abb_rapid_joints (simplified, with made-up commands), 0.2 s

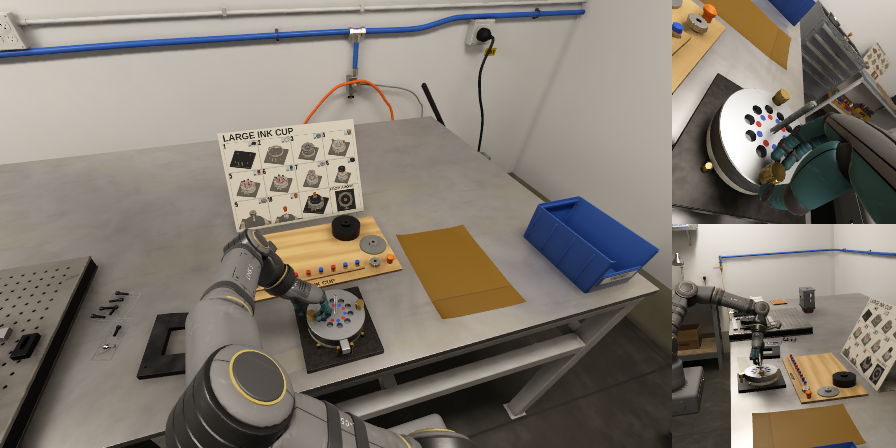R joints 106 -52 112 97 16 83 116, 414 83 71, 0 1 -100, -41 -91 -1, 25, tips 13 21 104, 20 58 106, 5 58 105. Torso joints 579. Base. Camera 21 137 660, 73 -21 -65, -27 -96 0
MoveAbsJ [105.9,-51.6,111.8,96.9,16.3,82.5,115.6], v10, fine, tool0;
g_MoveTo 24.8;
Set_thumb [12.9,20.8,104.2];
Set_index [20.3,58.0,105.5];
Set_middle [5.0,58.4,105.1];
Set_torso [579.0];
Set_base [0.0,0.0,0.0];

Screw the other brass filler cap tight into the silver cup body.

MoveAbsJ [94.1,-43.8,109.3,109.7,5.6,63.6,101.1], v300, fine, tool0;
g_MoveTo 24.5;
Set_thumb [12.1,21.2,104.2];
Set_index [20.3,57.8,105.5];
Set_middle [5.0,57.6,105.1];
Set_base [0.1,0.0,0.0];
